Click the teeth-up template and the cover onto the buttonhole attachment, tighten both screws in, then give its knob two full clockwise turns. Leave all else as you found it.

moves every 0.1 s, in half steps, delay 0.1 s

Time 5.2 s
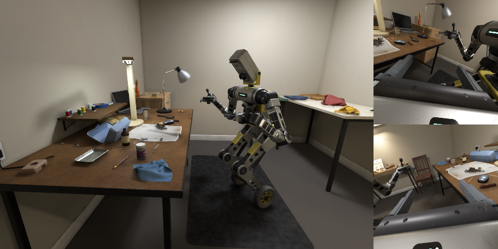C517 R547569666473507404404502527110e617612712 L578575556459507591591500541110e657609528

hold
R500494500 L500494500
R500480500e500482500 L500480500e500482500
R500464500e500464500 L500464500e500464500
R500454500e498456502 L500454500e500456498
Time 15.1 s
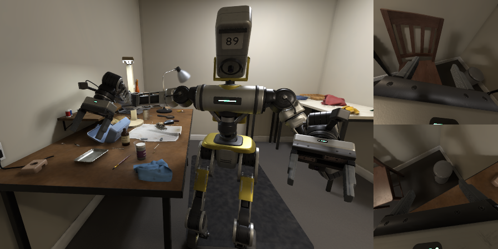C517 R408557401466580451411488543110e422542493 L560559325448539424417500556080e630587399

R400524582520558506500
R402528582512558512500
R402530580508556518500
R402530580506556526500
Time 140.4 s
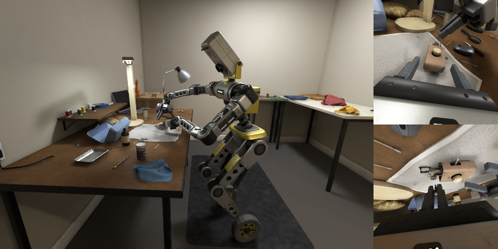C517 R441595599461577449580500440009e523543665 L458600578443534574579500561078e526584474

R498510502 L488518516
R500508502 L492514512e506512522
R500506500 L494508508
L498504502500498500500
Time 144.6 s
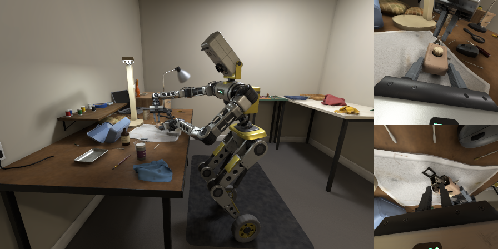C517 R440600599514585450596500527020e502548647 L455604581442534574579500562060e526586480

R500500502514410510500
R498500500512410512500
R498500500510408516500
R500498498508408516500
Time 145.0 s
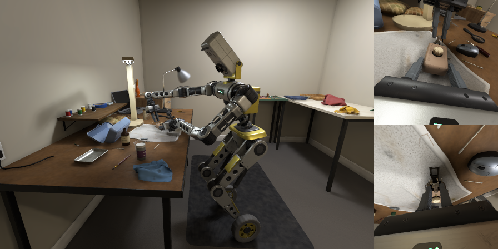C517 R440600599533591476558500582020e491545631 L455604581442534574579500562060e526586480

R502498500504410516500
R500500500500410518500
R500500500498410518500
R500500498496410516500
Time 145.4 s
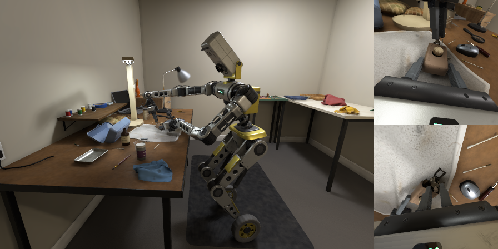C517 R440599599528596502492500600020e490543629 L455604581442534574579500562060e526586480

R500500500492410514500
R502500500490410514500
R502498500488410512500
R500498500486408510500
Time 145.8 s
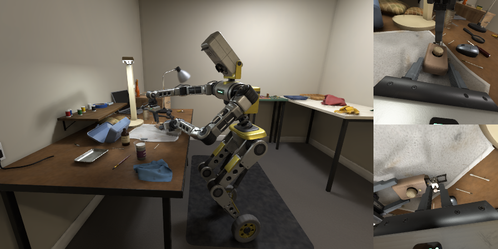C517 R440599599511599511431500572020e493541635 L455604581442534574579500562060e526586480

R500500502482408508500
R502500502478410504500
R502500500484438502500
R500502500492474502480
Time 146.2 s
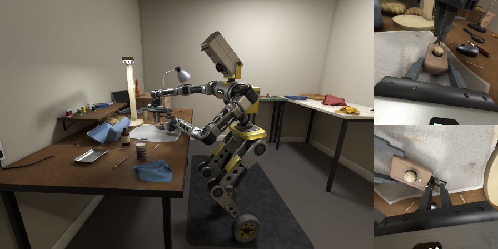C517 R441599599500600502401500512020e498541642 L455604581442534574579500562060e526586480

hold
R500500500
hold
hold
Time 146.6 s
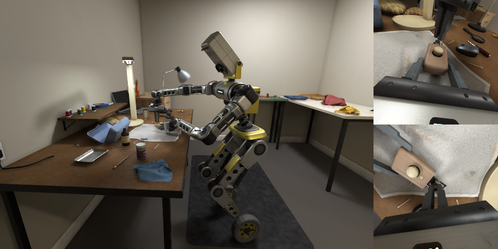C517 R441599599499600498400499500009e499542644 L455604581442534574579500562060e526586480

R500500500500536498500e498496498
R500500500500584498500
R500500500500610498500
R500500500500618498500
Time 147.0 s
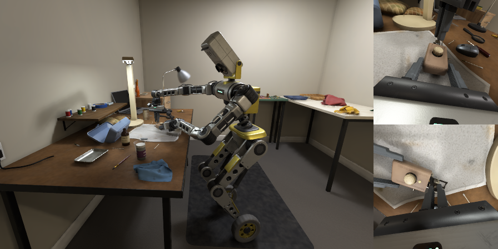C517 R441599599499600498408500540009e498541644 L455604581442534574579500562060e526586480

R500500500498620498500
R500500500498618498500e498494500
R500500500500618498500
R500500500500618498500
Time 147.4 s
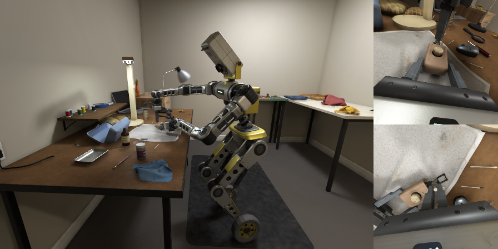C517 R441599599499600498473502596009e498542644 L455604581442534574579500562060e526586480

R500500500498618498500
R500500502498620498500
R500500502498620496500
R500500500500618496500
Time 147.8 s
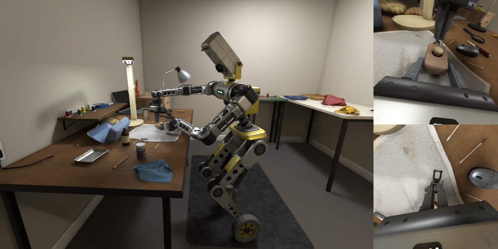C517 R441599599499600498558502581009e498542644 L455604581442534574579500562060e526586480

R500500500500618498500
R500500500500620498500
R500500502498620498500
R500500502498616498500
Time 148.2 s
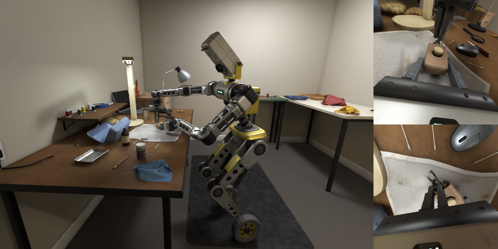C517 R441599599499600498600501505009e498543643 L455604581442534574579500562060e526586480

R500500500500582498500
R500500500500536498500
hold
hold
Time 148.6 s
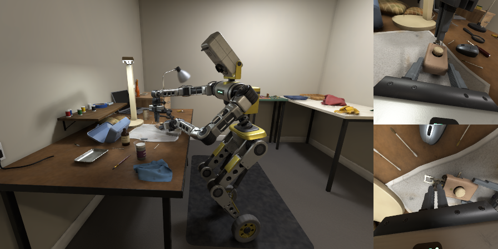C517 R441599599499600498591500458009e498544643 L455604581442534574579500561060e526586480

R500500500500500500510
R500500500500500500507
hold
hold
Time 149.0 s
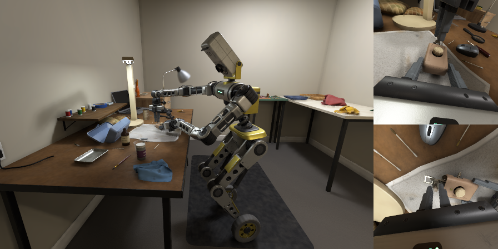C517 R441599599499600498591500458016e498544643 L455604581442534574579500562060e526586480

R500500500500484500500
R500500500500440500500
R500500500500400502500e498488500
R500500500500384502500
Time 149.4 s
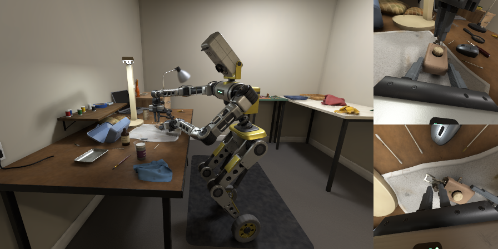C517 R441599599500600498599500487016e498544643 L455604581442534574579500562060e526586480

R500498500502382504500
R500500500502382502500
R500500500500380502500
R500500500500380502500
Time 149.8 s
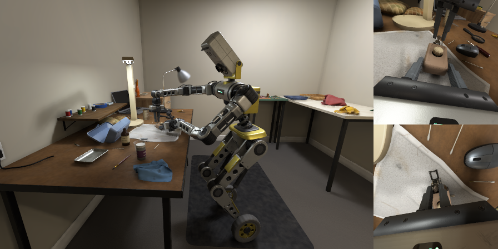C517 R440599599500600498573501569016e498542643 L455604581442534574579500562060e526586480

R500500500500382502500
R500500500500382502500
R500500500500380502500
R500500500500380504500
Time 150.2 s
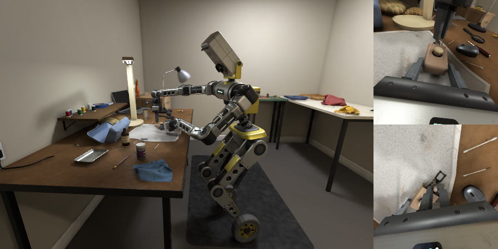C517 R441599599500600498492502600016e498542643 L455604581442534574579500562060e526586480

R500500500502380504500
R500500500502382502500
R500500500500382502500
R500500500500380502500e498490500
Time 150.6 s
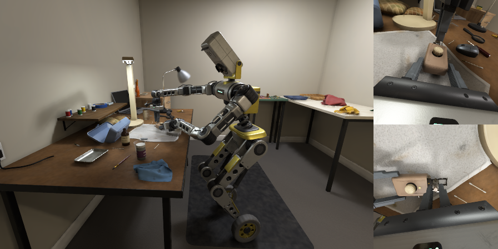C517 R441599599499600498417500556016e498542643 L455604581442534574579500562060e526586480

R500500500502380502500
R500498500500382502500
R500500500500382502500
R500500500500380502500
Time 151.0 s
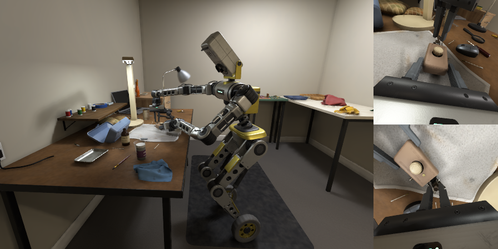C517 R441599599500600498404499470016e498541644 L455604581442534574579500562060e526586480

R500500500502380502500
R500500500502382502500
R500500500500382502500
R500500500500380502500
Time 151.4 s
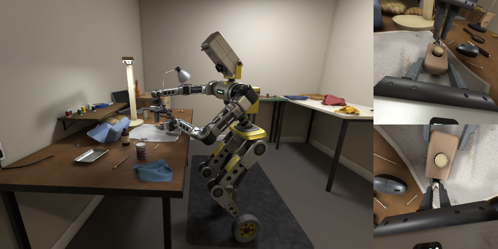C517 R441599599500600498463498407016e498541644 L455604581442534574579500562060e526586480

R500500500500396502500
R500500500500440502500
R500500500500480500484
hold
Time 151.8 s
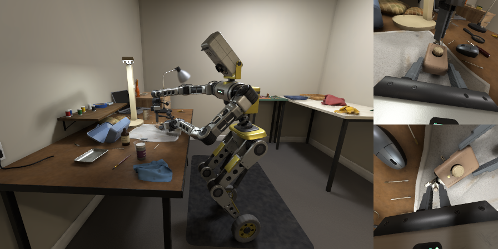C517 R441599599499600498523498403013e498541644 L455604581442534574579500562060e526586480

hold
hold
R500500500500516500500
R500500500500560500500
R500500500500600498500e500496500
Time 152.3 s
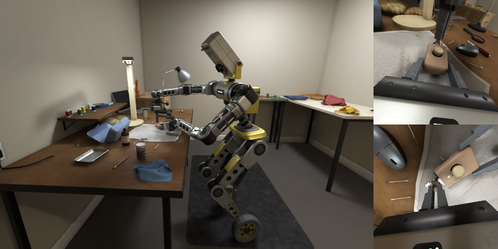C517 R441599599499600498519498402009e498541644 L455604581442534574579500562060e526586480

R500500500498616498500
R500500500498618498500
R500500500498620498500
R500500500500620496500
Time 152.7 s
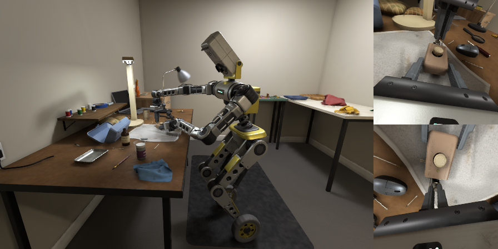C517 R441599599499600498442498419009e498541644 L455604581442534574579500562060e526586480

R500500500500618496500
R500500502498618498500
R500500502498620498500e500494502
R500500500500620498500
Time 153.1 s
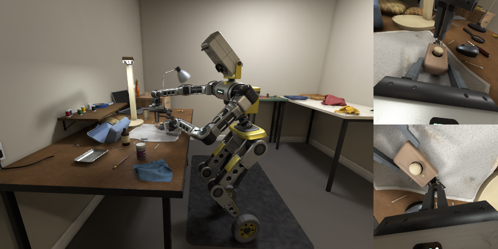C517 R441599599500600498400499494009e498542643 L455604581442534574579500562060e526586480

R500500500500620498500
R500500500500618498500
R500500500500618498500
R500500500498620498500
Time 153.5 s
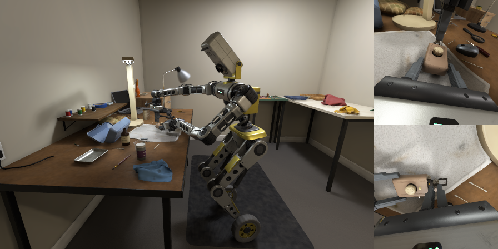C517 R440599599499600498433501575009e498541644 L455604581442534574579500561060e526586480

R502500500498620498500
R502500500498618496500
R500500500498618496500
R500500500500620498500
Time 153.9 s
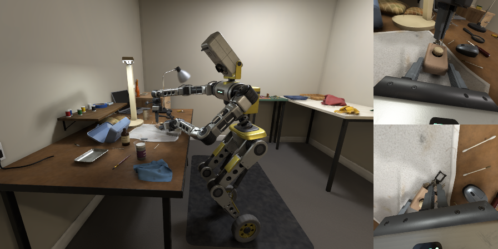C517 R441599599499600498517502599009e498542644 L455604581442534574579500561060e526586480

R500500500500620498500
R500500500498618498500e500498500
R500500500498618498500
R500500500498620498500
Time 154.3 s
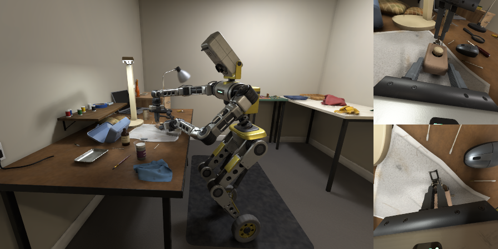C517 R441599599499600498587502549009e498543643 L455604581442534574579500562060e526586480

R500500500498620496500
R500500500498604498500
R500500500500560498500
hold
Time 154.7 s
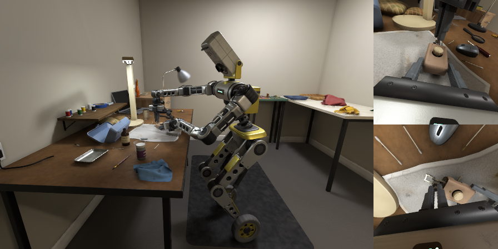C517 R441599599499600498594500466009e499544643 L455604581442534574579500562060e526586480

R500500500500502500500
hold
hold
R500500500500500500510
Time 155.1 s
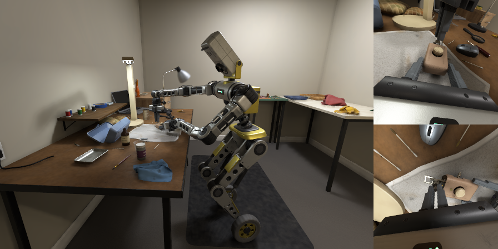C517 R441599599499600498591500458009e499544643 L455604581442534574579500562060e526586480

R500500500500500500507
hold
hold
R500500500500486500500
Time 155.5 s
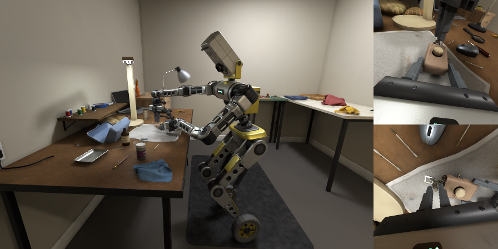C517 R441599599499600498591500458016e499544643 L455604581442534574579500562060e527586480

R500500500500440500500
R500500500500400502500
R500500498500384502500
R500500500502382502500e498490500
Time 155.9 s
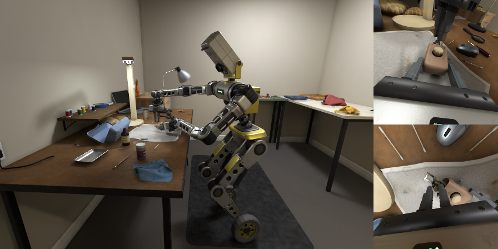C517 R441599599499600498600500498016e499544643 L455604581442534574579500562060e527586480

R500500500502380502500
R500500500500380502500
R500500500500380502500
R500500500500382502500
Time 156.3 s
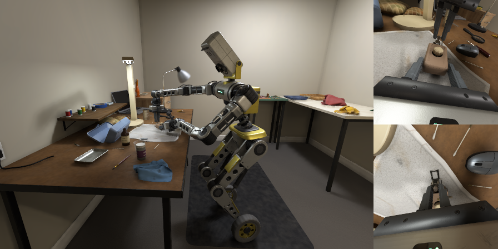C517 R441599599500600498564502577016e498542643 L455604581442534574579500562060e526586480

R500500500500382502500
R500500500500380502500
R500500500500380504500
R500500500500382504500
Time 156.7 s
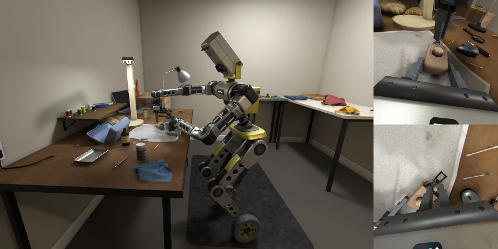C517 R441599599500600498481502598016e498542643 L455604581442534574579500562060e526586480

R500500500502382502500
R500500500502380502500e498494498
R500500500500380502500
R500500500500382502500
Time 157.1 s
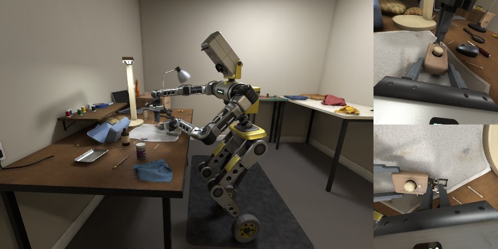C517 R441599599499600498411500546016e498542643 L455604581442534574579500562060e526586480

R500500500500382502500
R500500500502380502500
R500500500502380502500
R500500500500380502500
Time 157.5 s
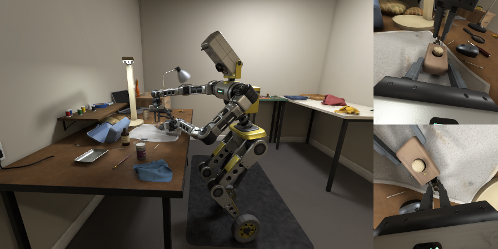C517 R441599599499600498408499460016e498541644 L455604581442534574579500562060e527586480

R498500500500382502500
R498500500500382502500e498490500
R500500500500380502500
R500500502502396502500
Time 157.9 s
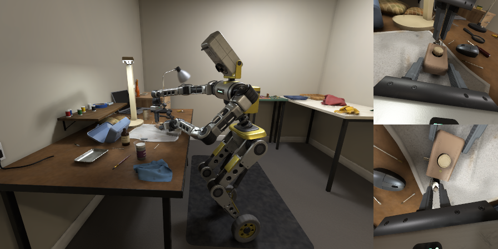C517 R440599599499600498474498403016e498540643 L455604581442534574579500562060e527586480

R502500500502440502500
R502500500500480500484
hold
hold
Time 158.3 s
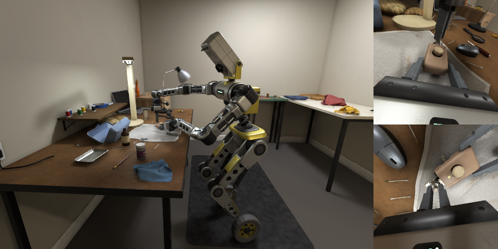C517 R441599599499600498523498403009e498540644 L455604581442534574579500562060e526586480

hold
R500500500500516500500
R498500500500560498500
R498500500500600498500
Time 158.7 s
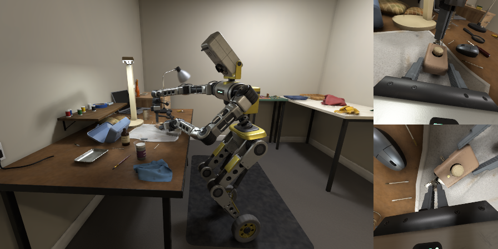C517 R441599599499600498513498401009e498540644 L455604581442534574579500562060e526586480

R500502500500616498500
R500500502500618498500
R500500502500620498500
R500500500500620498500
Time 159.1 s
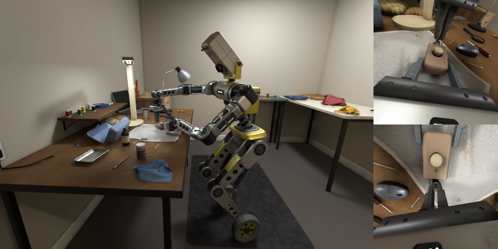C517 R441599599500600498433498426009e498541644 L455604581442534574579500562060e526586480

R500500500500618498500
R500500500498618498500e500498500
R500500502498620498500
R500502502500620498500
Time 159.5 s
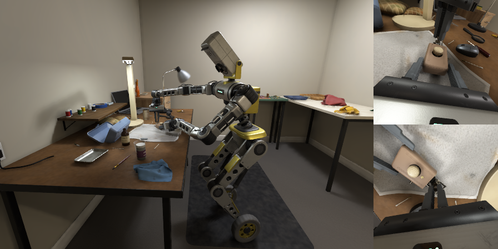C517 R441599599499600498400499506009e498541643 L455604581442534574579500561060e526586480

R500500502500620498500
R500500500500620498500
R500500500498618498500
R500500500498618498500e498494500
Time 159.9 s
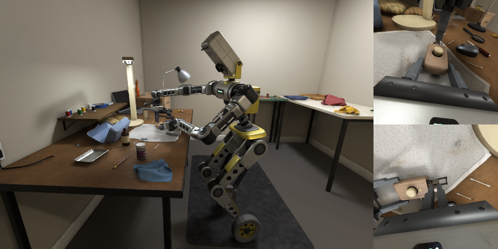C517 R440599599499600498443501582009e498542643 L455604581442534574579500561060e526586480

R502500500498620498500
R502500500500620496500
R500500500498618496500
R500500500498618498500
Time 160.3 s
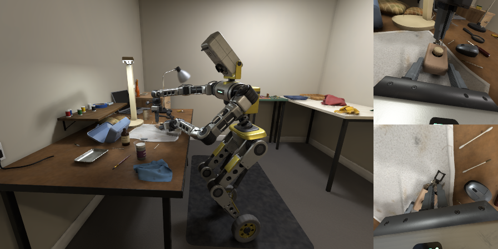C517 R441599599499600498528502596009e498542644 L455604581442534574579500561060e526586480

R500500500500620498500
R500500500500620498500
R500500500498618498500
R500500500498618498500
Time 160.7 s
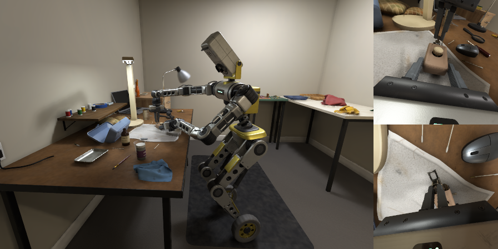C517 R440599599499600499592501538009e498543643 L455604581442534574579500562060e526586480

R500500500498620498500
R500500500500604498500
R500500500500560498500
hold
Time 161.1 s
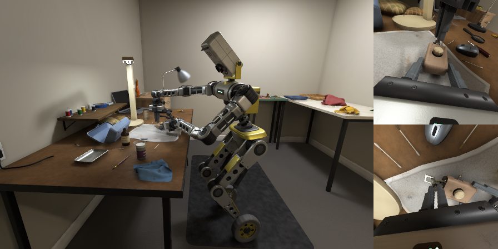C517 R441599599499600499592500461009e499544643 L455604581442534574579500562060e526586480

hold
R500500500500500500510
R500500500500500500507
hold
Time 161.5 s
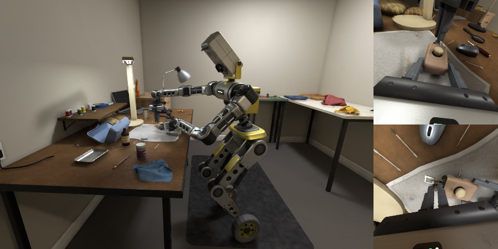C517 R441599599499600499591500458019e498544643 L455604581442534574579500562060e526586480

hold
R500500500500498500500
R500500500500464500500
R500500500500418502500e500492502
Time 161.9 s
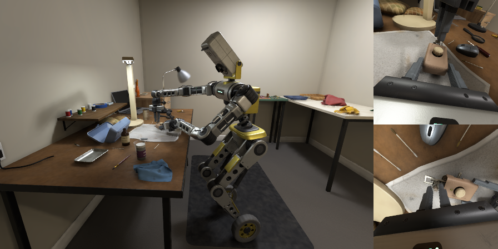C517 R441599599499600499592500462016e498544643 L455604581442534574579500562060e526586480

R500500498500390502500
R500500498500382502500
R500502500500382502500
R500500502500382502500
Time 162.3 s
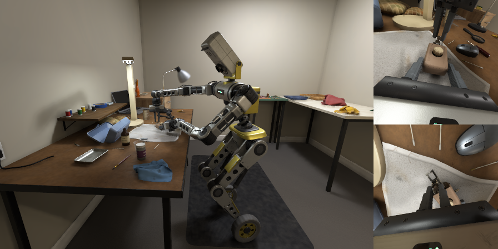C517 R441599599499600498591501541016e498543643 L455604581442534574579500562060e526586480

R500500502502382502500
R500500500502382502500
R500500498500382502500
R500500500500382502500
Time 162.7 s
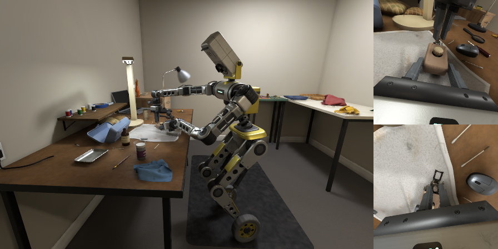C517 R441599599500600498526502596016e498543643 L455604581442534574579500562060e526586480

R500500500500382502500e500488502
R500500500500382502500
R500498500500382504500
R500500500500382504500
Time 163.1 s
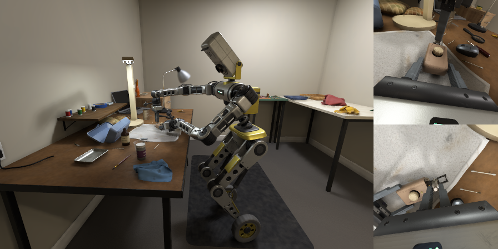C517 R441599599500600498442501581016e498541643 L455604581442534574579500562060e526587480

R500500500502382502500
R498500500502382502500
R498500500500382502500
R500500500500384502500
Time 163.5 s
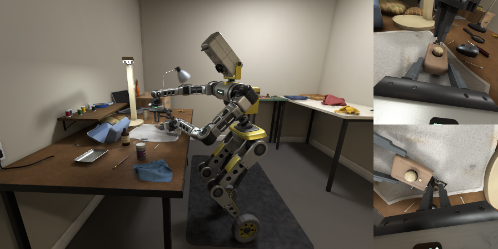C517 R440599599499600498400499506016e498541644 L455604581442534574579500562060e526587480

R500500500500384502500
R500500500502382502500
R500500500502382502500
R500500500500382502500
